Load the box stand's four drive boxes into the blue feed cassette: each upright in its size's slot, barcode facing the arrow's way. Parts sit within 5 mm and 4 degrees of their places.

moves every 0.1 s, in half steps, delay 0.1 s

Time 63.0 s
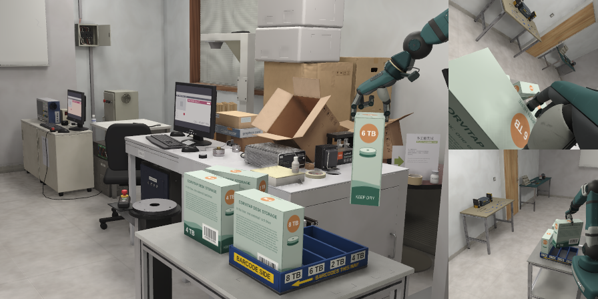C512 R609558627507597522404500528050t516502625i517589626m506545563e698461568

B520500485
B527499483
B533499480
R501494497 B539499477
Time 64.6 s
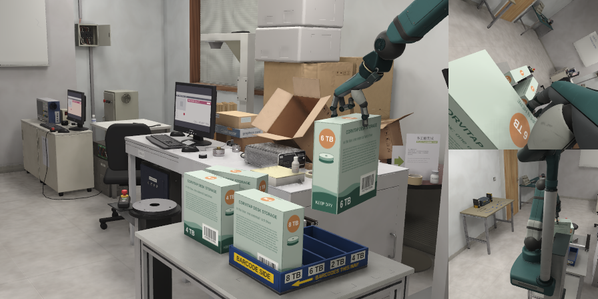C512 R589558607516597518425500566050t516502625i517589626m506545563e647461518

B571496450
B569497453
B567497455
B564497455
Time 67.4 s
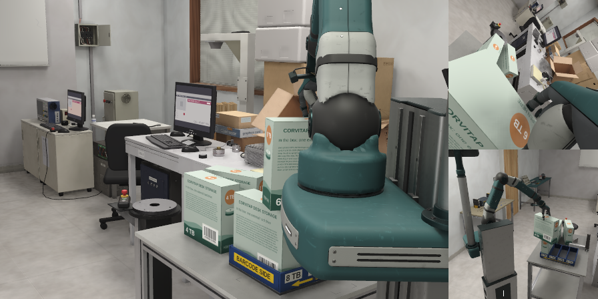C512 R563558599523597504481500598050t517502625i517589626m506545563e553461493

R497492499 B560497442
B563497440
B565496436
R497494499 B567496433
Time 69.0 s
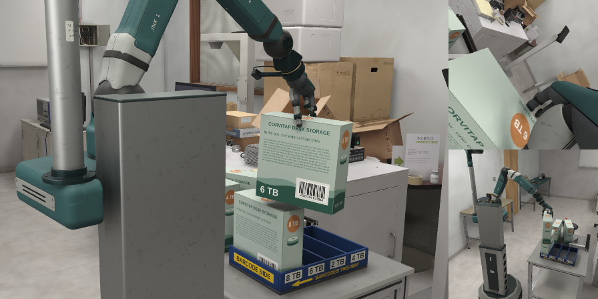C512 R560558604519597486559500581050t517502625i517589626m506545563e475461540

Rt501543494 B564496440
B561496443
B558496445
B555497450
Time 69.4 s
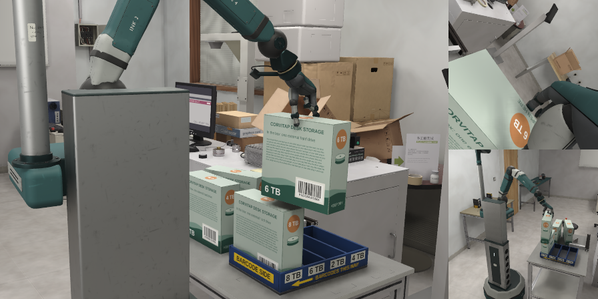C512 R560558605516597482575500566050t516502625i517589626m506545563e464461559

B551497455
B547498457
B543498462
B538499466
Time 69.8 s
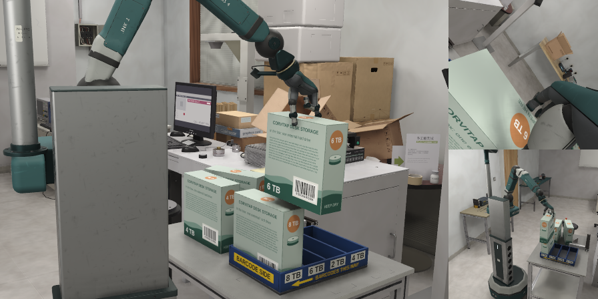C512 R560558607513597480584500554050t516502625i517589626m506545563e458461576

R498492501 B533499470
B529499475
B524499480
B519500485
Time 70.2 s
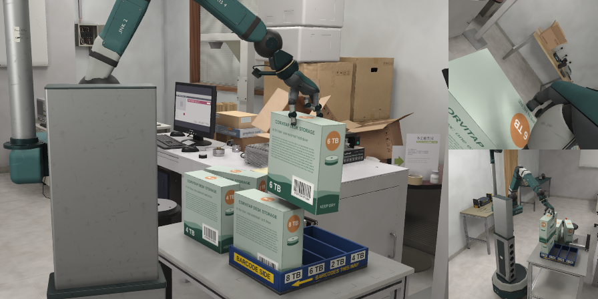C512 R561558607511597479589500546050t516502625i517589626m506545563e456461588

R498492501 B514500489
B509500493
B504500496
hold
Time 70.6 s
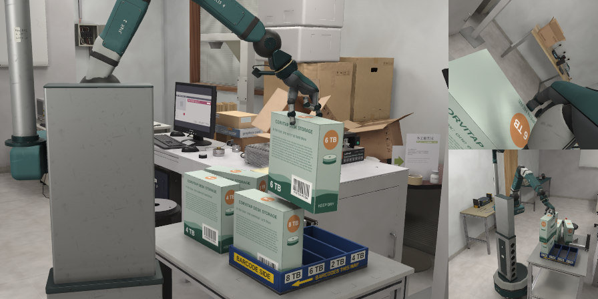C512 R560558609510597479590500543050t516502625i517589626m506545563e455461593

hold
hold
hold
hold
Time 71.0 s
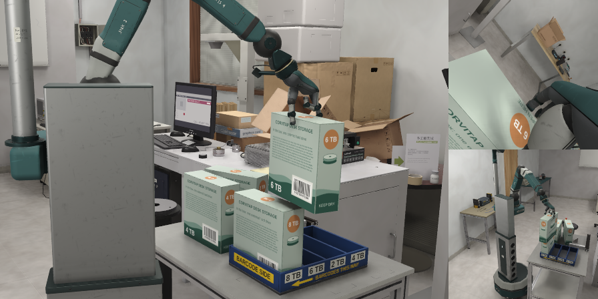C512 R560558609510597479590500543050t516502625i517589626m506545563e455461594

hold
hold
hold
R499482503
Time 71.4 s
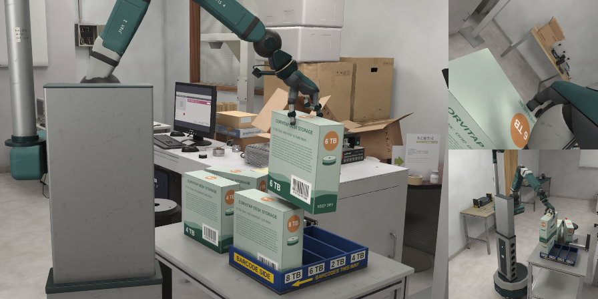C512 R560558608510597479590500543050t516502625i517589626m506545563e455461594

R499472509
R501466525503496501500
R503466546503494501500
R505466569504492500500
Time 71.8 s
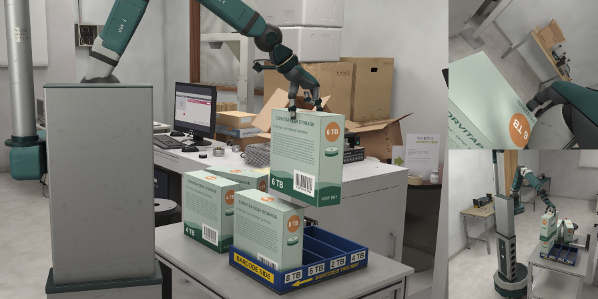C512 R561554611510597479590500543050t516502625i517589626m506545563e454460594

R505470584505490502500
R502490594505488502500
R497518598505488502500
R493548586505490502500
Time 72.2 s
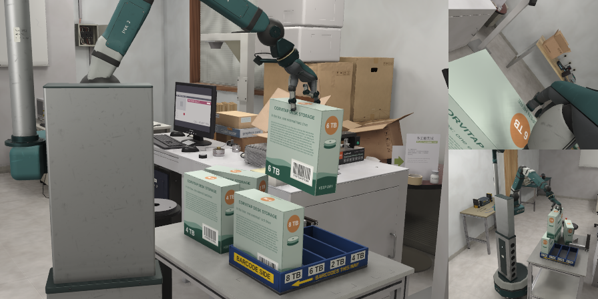C512 R562551630510598483586500551050t515502625i517589626m506545563e456461598

R490568568504492500500
R488590546
R487606527503498501500
R485612512
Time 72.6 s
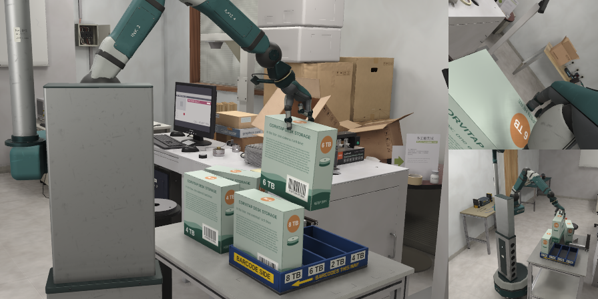C512 R561569642510598486583500555050t515502625i517589626m506545563e464466604

R487608505502500499500
R489596500
R489582500
R491560499
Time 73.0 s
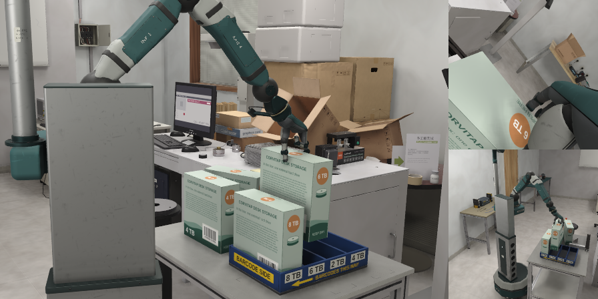C512 R559593643510599486583499555050t515502625i517589626m506545563e475475609

R492542501
R494524500
R494514502
Rt503543494
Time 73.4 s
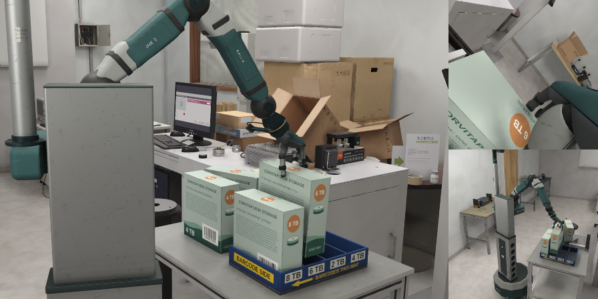C512 R558603642510599486583499555050t515502625i517589626m506545563e480481611

hold
hold
hold
hold
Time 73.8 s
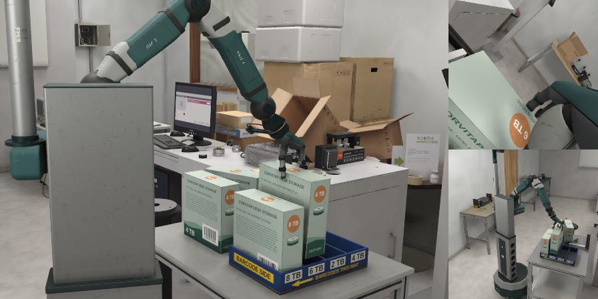C512 R558604643510599486583499555050t515502625i517589626m506545563e481481611

R496492501
R494492502
hold
hold
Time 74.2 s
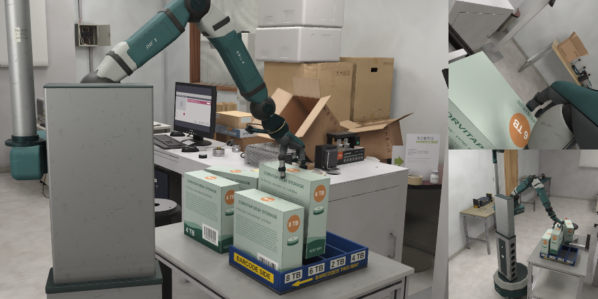C512 R558604643510599486583499555050t515502625i517589626m506545563e481481611

hold
R496498501
R496504500501500502500t504543494
R496508500
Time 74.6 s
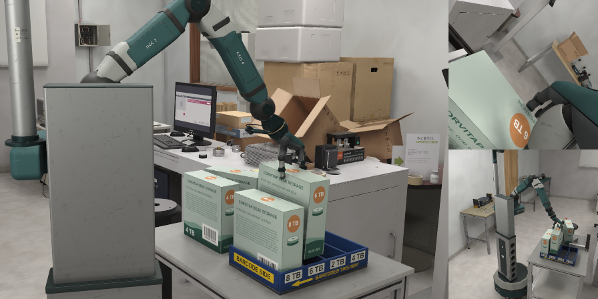C512 R558604643510599486583499555050t515502625i517589626m506545563e481481612

R496508500
R496508500
R496508500
R499504498
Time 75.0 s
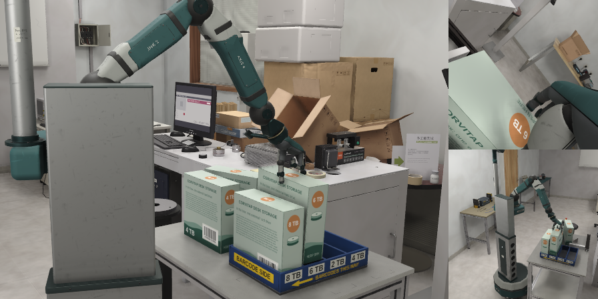C512 R557608642509599486583500555050t517502625i516589626m506545563e483483612

R503498497500500500500
R502496495
R500496496
R499504498
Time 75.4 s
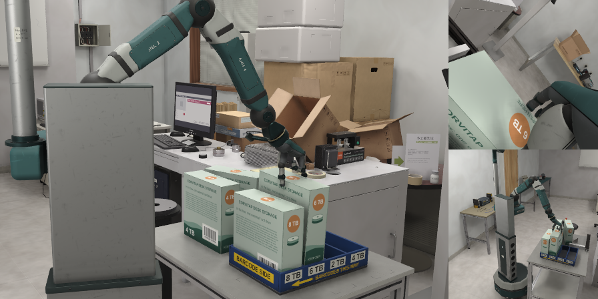C512 R558609641510599486583500555050t517502625i516589626m506545563e484485612

R498510501
R498506501
hold
hold
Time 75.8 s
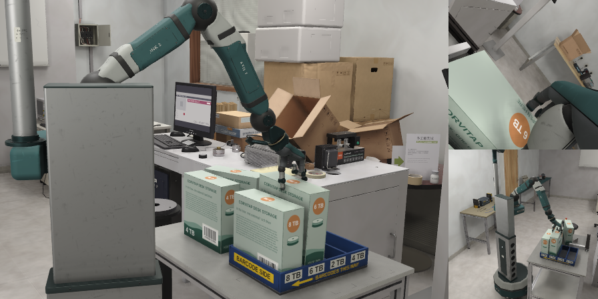C512 R558612641510598486583500555050t517502625i516589626m506545563e485486612

hold
R502512512499498503500
R503530520498496507500
R498536518
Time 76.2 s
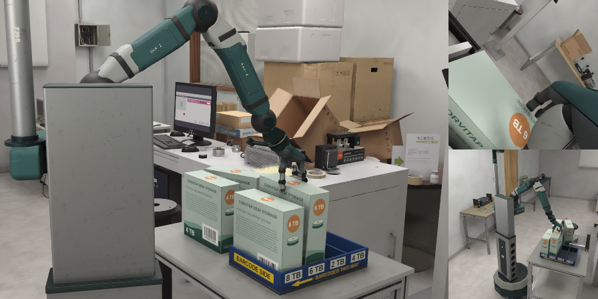C512 R559615642508598485583501556050t517502625i516589626m506545563e486488613

R494530513
R492524507
R495516504
R497506503
